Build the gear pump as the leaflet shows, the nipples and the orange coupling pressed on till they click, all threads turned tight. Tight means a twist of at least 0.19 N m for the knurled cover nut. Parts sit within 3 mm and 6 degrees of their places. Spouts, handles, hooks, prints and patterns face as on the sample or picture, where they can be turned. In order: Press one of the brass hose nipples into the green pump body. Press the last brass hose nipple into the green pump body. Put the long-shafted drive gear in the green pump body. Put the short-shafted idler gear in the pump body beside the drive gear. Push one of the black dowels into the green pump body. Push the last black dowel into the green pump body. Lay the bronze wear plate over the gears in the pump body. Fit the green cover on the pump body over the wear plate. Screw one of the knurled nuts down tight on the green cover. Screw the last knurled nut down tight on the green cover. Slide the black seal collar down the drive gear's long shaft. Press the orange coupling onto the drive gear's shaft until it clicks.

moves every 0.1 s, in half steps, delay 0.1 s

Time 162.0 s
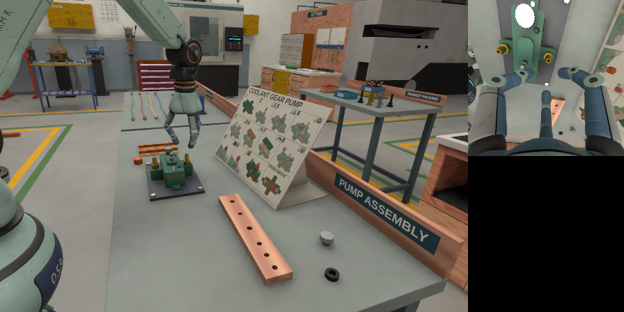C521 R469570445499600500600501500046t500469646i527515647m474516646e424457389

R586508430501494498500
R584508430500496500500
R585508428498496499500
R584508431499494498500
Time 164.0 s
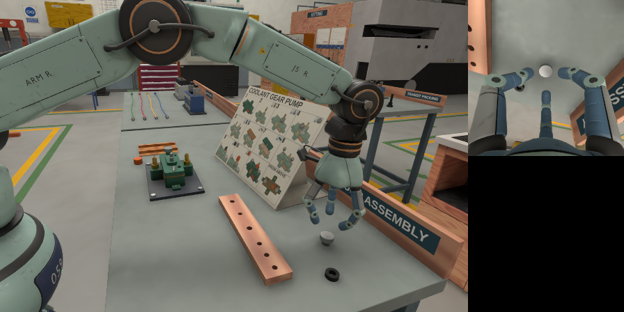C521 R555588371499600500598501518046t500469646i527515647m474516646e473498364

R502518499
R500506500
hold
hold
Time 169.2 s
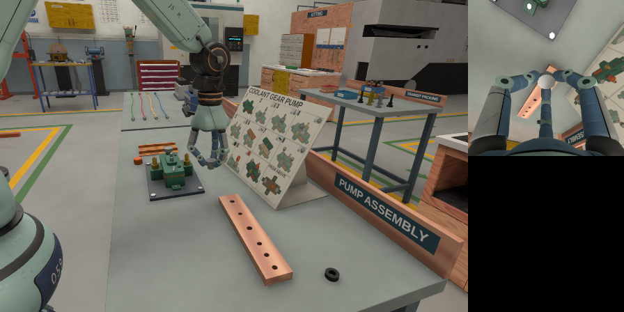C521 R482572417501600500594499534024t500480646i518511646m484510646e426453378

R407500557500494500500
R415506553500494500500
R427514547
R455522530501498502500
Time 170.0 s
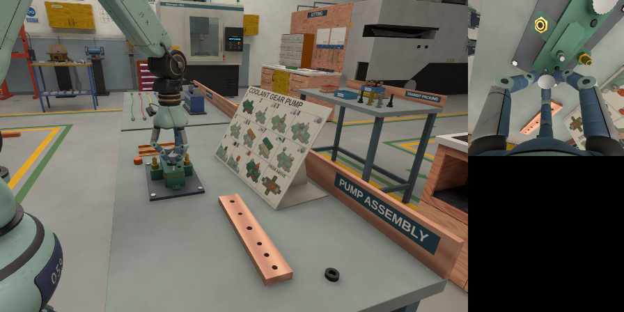C521 R458576432500600500592500539024t500480646i518511646m484510646e420453383

hold
hold
R500502500
R501504498i483490491m515494493
R501506496
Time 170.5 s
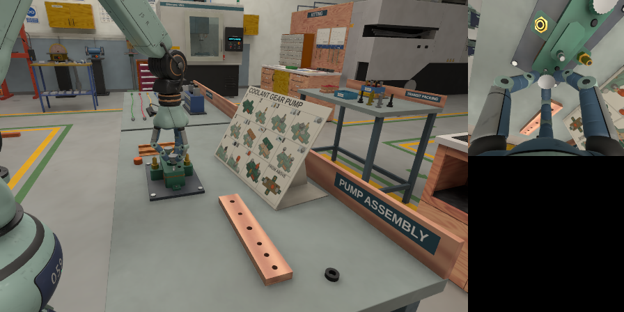C521 R458577432500600501592500539024t500480646i518511646m484510646e421453383

R501506496
R501506496
R501508498
R500510500
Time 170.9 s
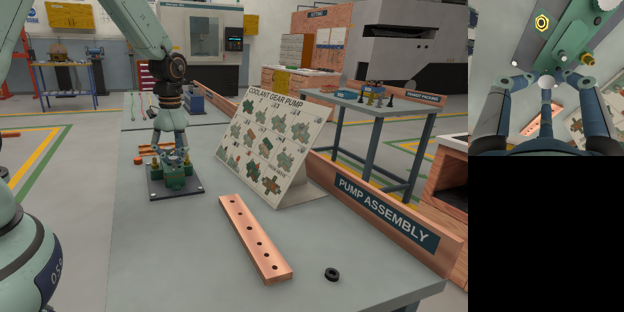C521 R459578432500600501592500539024t500480646i518512646m484510646e421453383

R500510500
R500508500
R500508500
R500508500
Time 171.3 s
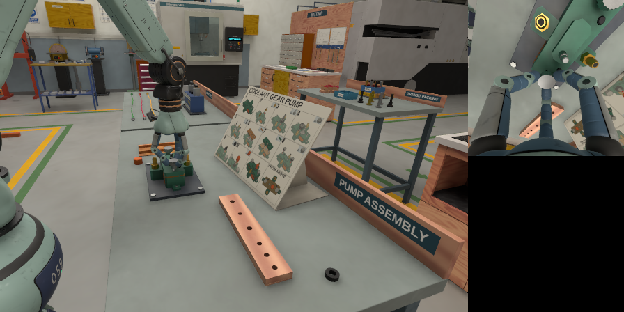C521 R459580432500600501592500539024t500480646i518512646m484510646e422454384

hold
R500500500
hold
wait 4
R502500501500524500500
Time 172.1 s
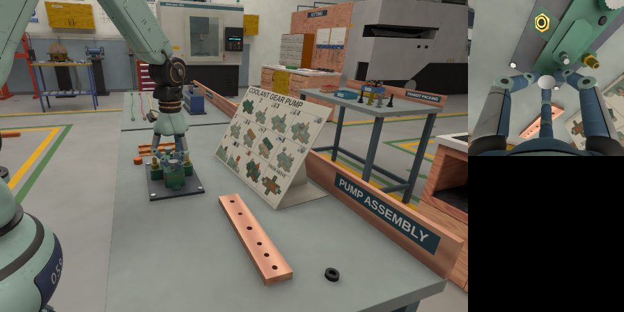C521 R458581432500600501592500539024t500480646i518512646m484510646e422454385

R502502501500566500500
R502502501500596500500
R502502501500608500500
R502502501500606500500
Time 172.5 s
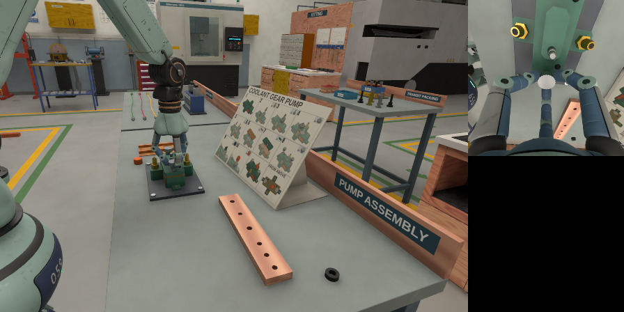C521 R458581432500600501598500479024t500480646i518511646m484510646e422454385

R502502501500608500500
R502502499500608500500
R502502499500608500500
R504502499500606500500
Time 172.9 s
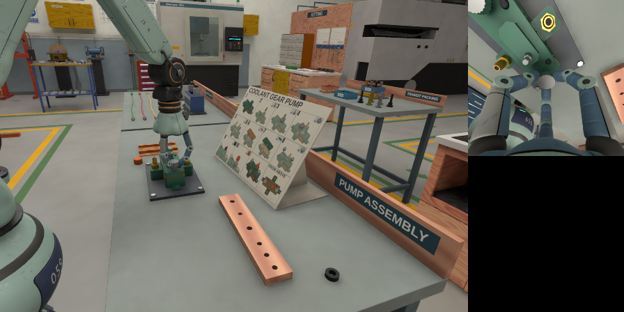C521 R458581432500600501553501415024t500480646i518511646m484510646e422454384

R504502499498606499500
R502502499498608499500
R502502499500608500500
R503502497500582500500
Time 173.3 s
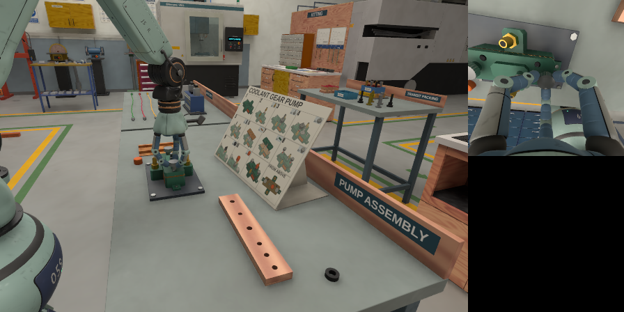C521 R458581432500600501476501403024t500480646i517511646m483510646e422454385

R503502497500542500500t499514494m516495493
hold
hold
R502490499498494501500t499510495i488493494m513496494
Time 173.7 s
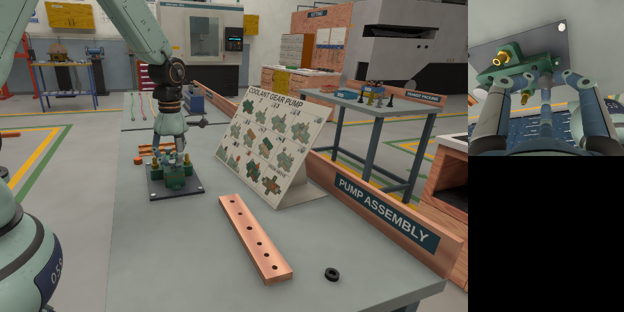C521 R458581432500600501458501409024t500480646i517511646m483510646e422454385

R502480499498482501500t500503499i496497499m505499499
R502480499500444500500t500499500i501500500m499500500
R502484499502404499500t500497500i503501500m498501500
R502494501500386500500m498501499
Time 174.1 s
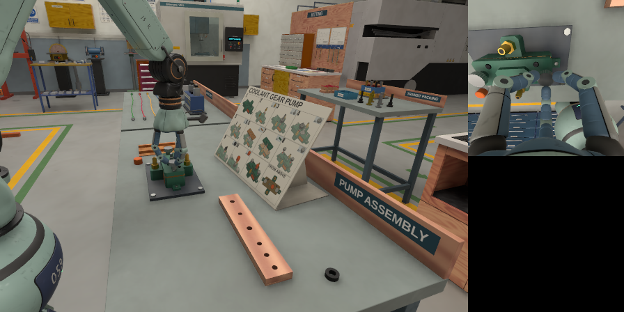C521 R459578432500600500486500401025t500479646i517511646m482510647e421453384

R502502501500380500500i503501500m497502500
R500502500500380500500i502500500
R498500499500378500500t500499500
R500500500500382500500i501500500
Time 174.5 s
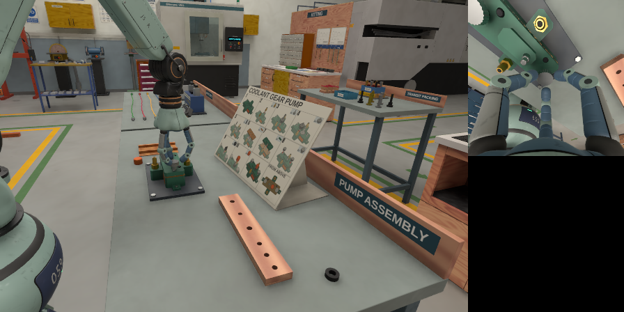C521 R459578432500600500569500428031t500477646i520512646m480512646e421453383

R500500500502382501500
R500500500502382501500m499500500
R500500500500382500500
R500500500500380500500
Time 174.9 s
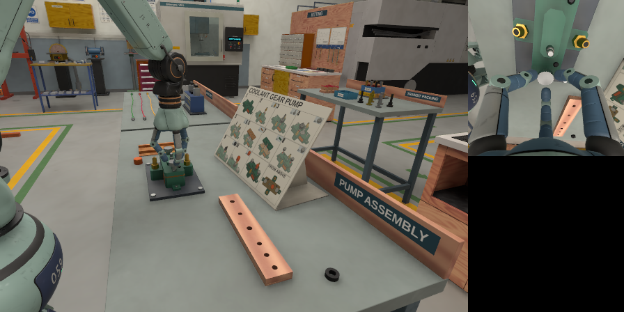C521 R459578432500600501600500508032t500476646i521512646m479512646e421453383

R500500500500380500500
R500500500500380500500
R500500500500382500500
R500500500500382500500
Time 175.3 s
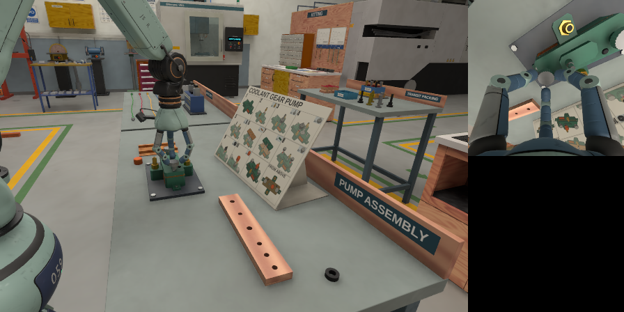C521 R459578432500600501556499583032t500476646i521512646m479512647e421453383

R500500500500380500500
R500500500500382500500
R500500500500382500500
R500500500500380500500
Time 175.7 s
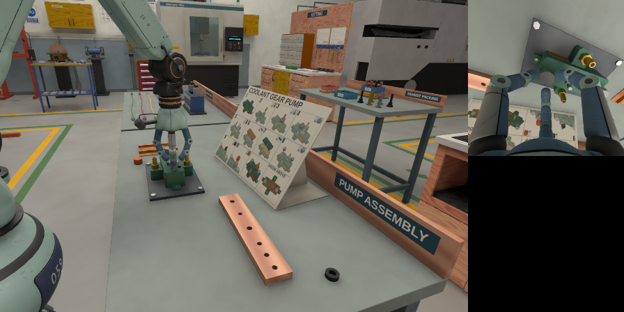C521 R459578432500600501470499595032t500476646i521512646m479512647e421453383

R500502500500382500500
R500502500500380500500
R500500500500382500500
R500500500500380500500
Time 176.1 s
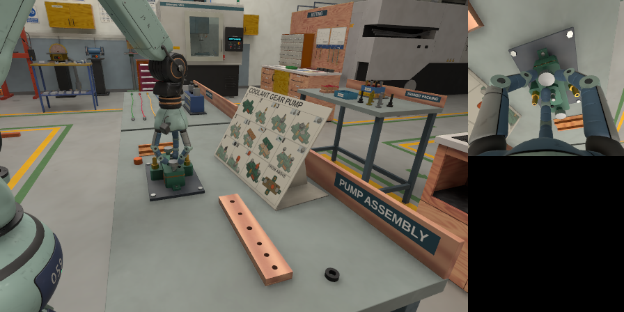C521 R459578432500600500403500526032t500476646i521512646m479512647e421453384

R500500500502380501500
R500502500502380501500
R500506500500388500500
R500506500500430500500
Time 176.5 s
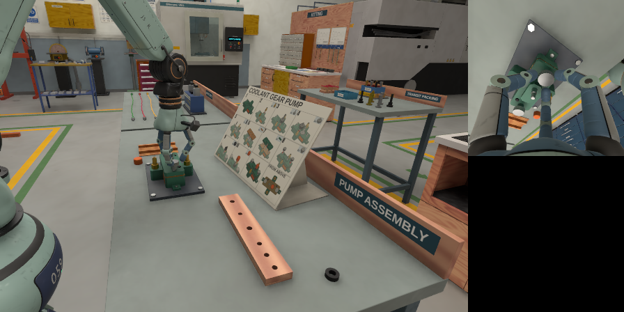C521 R459579432500600500413500451032t500476646i521512646m479512647e421453384

R500502500500474500500
hold
hold
R502500501500506500500t500504500i497497500m504498500
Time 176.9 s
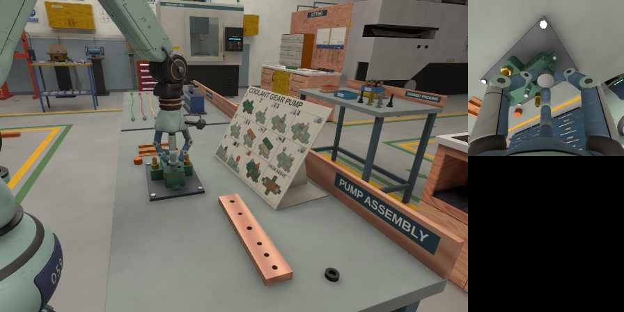C521 R459579432500600500425500434032t500476646i521512646m479512647e422453384

R502500501500516500500
R500500500500552500500t500504500i496498500m504498500
R500500500500590500500t500504500i496498500m500500499
R500500500500608500500t500501500i499500500m502498499
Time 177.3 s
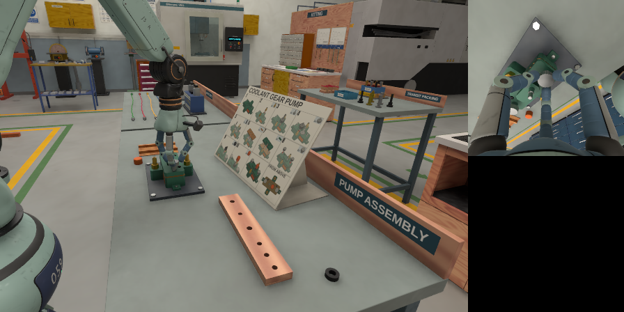C521 R459579432500600500410500457027t500479647i519510647m481512647e422453384

R500500500500610500500t500505498i493496497m508495497
R500500500498612499500t500509495i486493492m515491493
R500500500498610499500t500512494i482491490m517490491
R500502500500612500500t500509496i485493492m514492493
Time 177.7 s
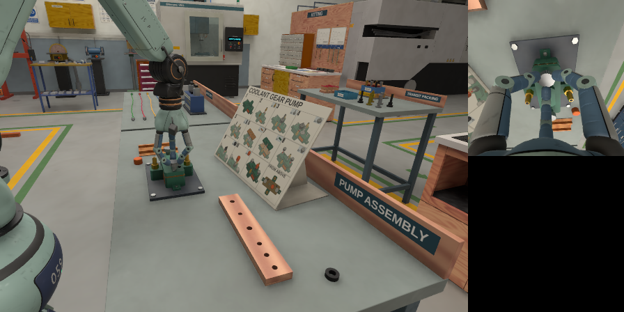C521 R459579432500600500412500547018t500484644i516508645m485509645e422453384

R502504501500612500500t500502500i493497498m507496497
R502504501498610499500t500501500i492497497m507496497
R502504501498612499500t500502499i491496496m508495496
R502506501500612500500t500503498i490496495m509494495
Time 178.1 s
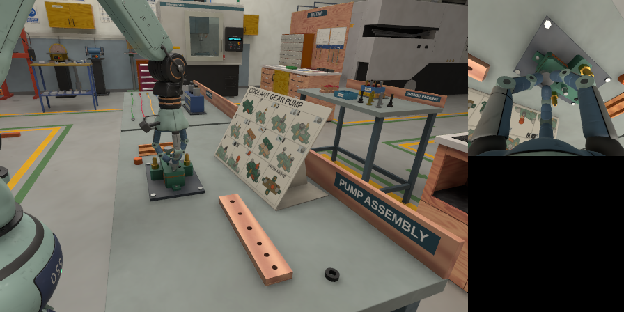C521 R459578432500600500466500594016t500486644i516507645m486509645e421453384

R502506499500610500500t500504498i488496495m510494495
R502506499500612500500t500505498i487495494m511493494
R502506499500610500500
R502506499500610500500t500506497i486495493m512493493
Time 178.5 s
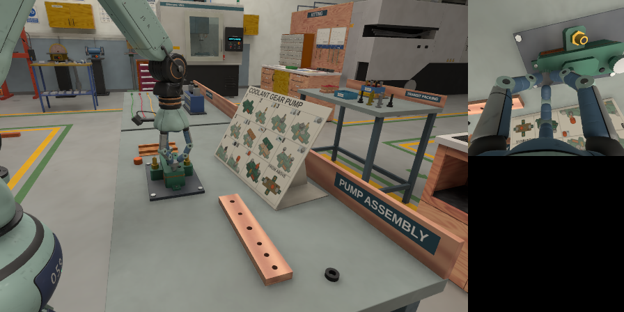C521 R459578432500600500547500589016t500485644i516506645m486508645e421453384

R502506501498610499500
R502506501498610499500
R502504499500612500500
R502504499500610500500
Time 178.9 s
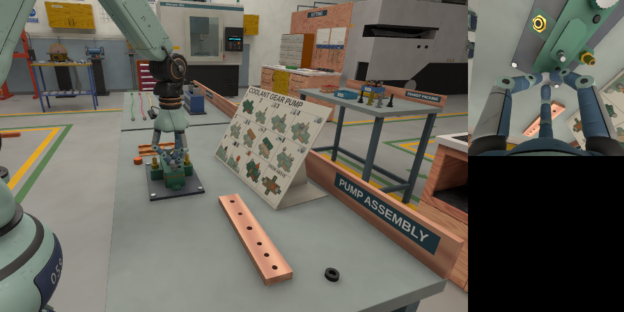C521 R459579432500600500599500515016t500485644i516506645m486508645e422453384

R500506500498610499500
R500506500499614498500
R502504501501612498500
R502504501500610500500
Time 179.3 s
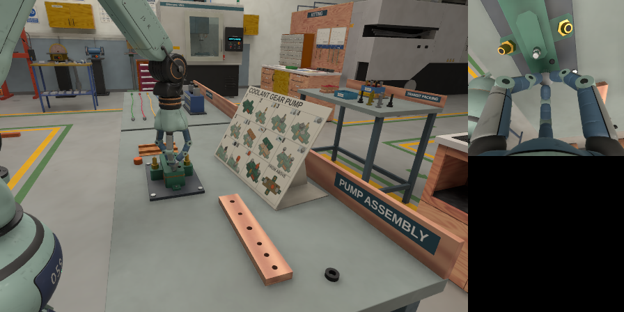C521 R459579432500600500584500446016t500485644i516506645m485508645e422453384

R502506501500612500500
R502506501498612499500
R502504501498612499500
R502504501500612500500
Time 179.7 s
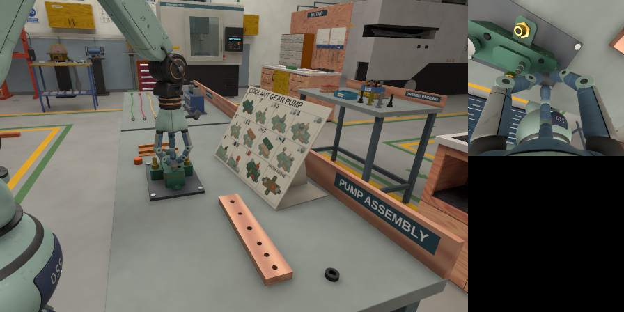C521 R459579432500600500506500400016t500485644i515507645m485508645e422453384

R502504501500604500500
R502504501498566499500
hold
hold
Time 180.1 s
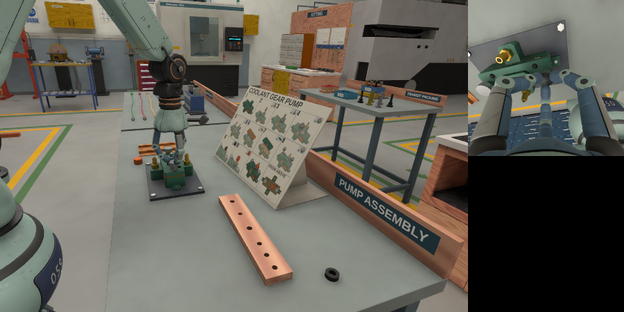C521 R459579432500600500458500409016t500485643i515507645m485508645e422453384

hold
R502500501500494500500t500505498i488495494m511494494
R502494501500484500500t500499501i495499498m505498498
R502494501500448500500t500493502i503504501m497503501
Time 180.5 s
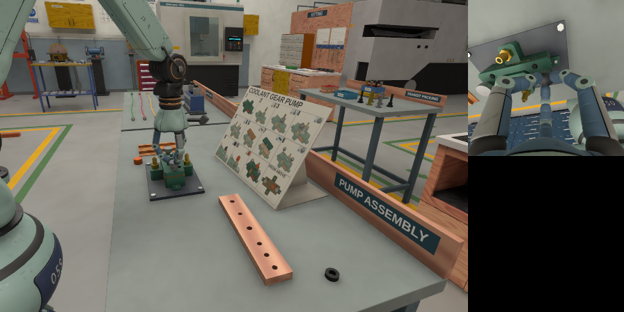C521 R459578432500600500462500407016t500485644i515507645m484508645e421453384

R502496501502410499500t500490503i507505502m494505502
R500498500502392501500i508505502m494505501
R501500498500388500500i505503501
R500500500500390500500m498501500
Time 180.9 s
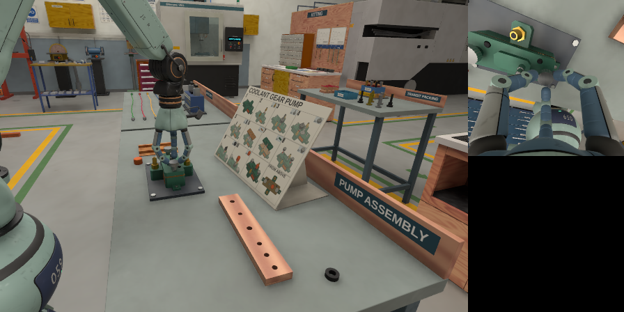C521 R459578432500600500535500406032t500476647i521512646m479512646e421453383

R500500500500388500500
R500500500500390500500
R500500500500390500500
R500500500500390500500
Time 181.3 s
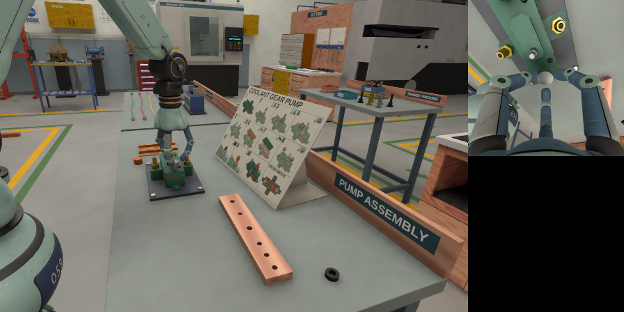C521 R459578432500600500588500453033t500475647i521512646m478512646e421453383

R500500500500388500500
R500500500500388500500
R500502500499388502500
R500502500499390502500
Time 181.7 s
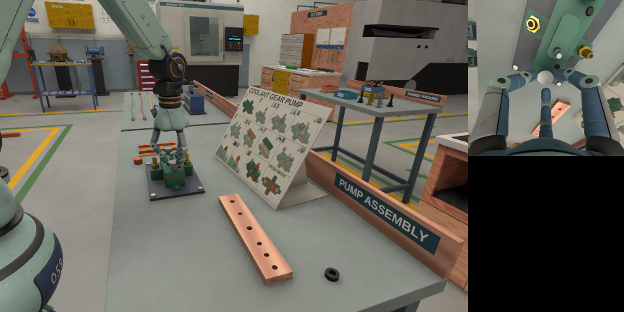C521 R459578432500600500594499534033t500475647i521512646m478512646e421453383

R500500500502390501500
R500500500502388501500
R500500500500390500500
R500500500500388500500
